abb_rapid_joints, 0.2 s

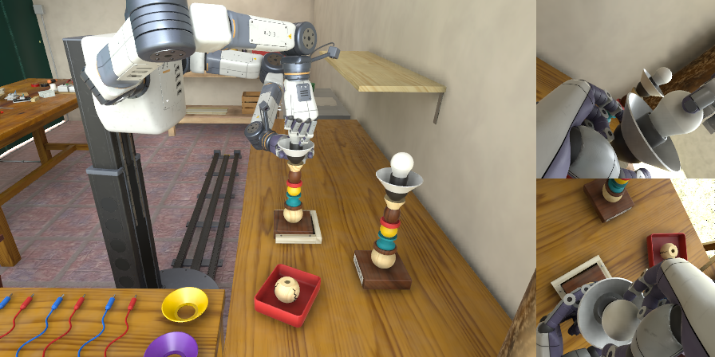R joints 120 39 -114 99 105 -85 112, 526 -166 301, -26 43 -87, 46 -73 -50, 35, tips 15 12 125, 15 81 125, 6 43 74, -10 39 64, -21 39 59. L joints 84 15 -120 105 -37 -57 -145, 526 -160 234, 15 -99 0, -99 -15 0, 40, tips 15 -9 124, 15 -84 126, 6 -43 74, -10 -40 65, -22 -39 57. Torso joints 744. Base. Camera 576 -1014 588, -13 89 -45, 99 15 1
T_ROB_R: MoveAbsJ [120.2,39.3,-114.2,99.3,105.3,-85.0,112.3], vmax, fine, tool0;
T_ROB_R: g_MoveTo 35.1;
T_ROB_R: Set_thumb [14.6,12.3,124.7];
T_ROB_R: Set_index [14.7,81.3,125.3];
T_ROB_R: Set_middle [6.3,43.5,74.0];
T_ROB_R: Set_ring [-9.8,39.4,64.4];
T_ROB_R: Set_little [-21.4,39.0,59.1];
T_ROB_L: MoveAbsJ [83.7,14.7,-120.3,104.6,-36.7,-56.9,-144.7], vmax, fine, tool0;
T_ROB_L: g_MoveTo 39.9;
T_ROB_L: Set_thumb [15.1,-9.0,124.3];
T_ROB_L: Set_index [15.1,-84.5,125.6];
T_ROB_L: Set_middle [6.1,-43.4,73.7];
T_ROB_L: Set_ring [-9.7,-40.1,65.2];
T_ROB_L: Set_little [-21.9,-39.4,57.1];
Set_torso [744.0];
Set_base [0.0,0.0,0.0];

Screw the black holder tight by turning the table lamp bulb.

T_ROB_R: MoveAbsJ [119.7,39.5,-113.6,99.1,104.8,-84.8,107.6], vmax, fine, tool0;
T_ROB_R: g_MoveTo 34.9;
T_ROB_R: Set_thumb [14.8,12.6,124.7];
T_ROB_R: Set_index [14.7,81.2,125.4];
T_ROB_R: Set_middle [6.3,43.4,74.4];
T_ROB_R: Set_ring [-10.3,39.4,65.0];
T_ROB_R: Set_little [-20.7,39.0,58.4];
T_ROB_L: MoveAbsJ [83.2,14.2,-120.0,105.5,-34.6,-60.2,-146.9], vmax, fine, tool0;
T_ROB_L: g_MoveTo 40.2;
T_ROB_L: Set_thumb [15.0,-9.0,124.2];
T_ROB_L: Set_index [15.5,-85.2,125.5];
T_ROB_L: Set_middle [5.7,-43.4,74.0];
T_ROB_L: Set_ring [-9.8,-40.6,65.0];
T_ROB_L: Set_little [-21.3,-39.4,58.0];
Set_base [0.0,-0.1,0.0];
